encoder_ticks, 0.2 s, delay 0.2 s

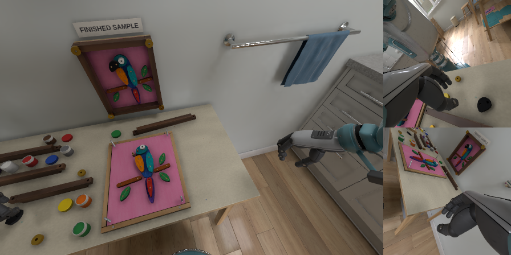R joints 102 88 -106 128 90 -43 -13, 400 -294 145, 0 0 -100, 65 76 0, 27, tips 15 26 125, 24 67 126, 6 68 125. L joints 94 92 -104 91 119 -93 -131, 285 495 101, 0 -1 -100, 59 81 0, 37, tips 15 -21 125, 24 -73 125, 7 -73 125. Torso joints 263. Base. Head 0 49. Camera 164 0 555, 66 0 -75, 0 -100 0
3213,3045,837,3501,3071,1562,1900,27,15,26,125,24,67,126,6,68,125,3112,3090,860,3088,3403,987,560,37,15,-21,125,24,-73,125,7,-73,125,263,0,0,2048,2048,2601

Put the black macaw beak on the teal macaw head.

3213,3045,837,3501,3071,1562,1899,27,15,25,125,24,67,126,6,68,125,3054,3053,834,2933,3393,991,389,37,15,-21,125,24,-73,125,7,-73,125,263,0,0,2048,2047,2601
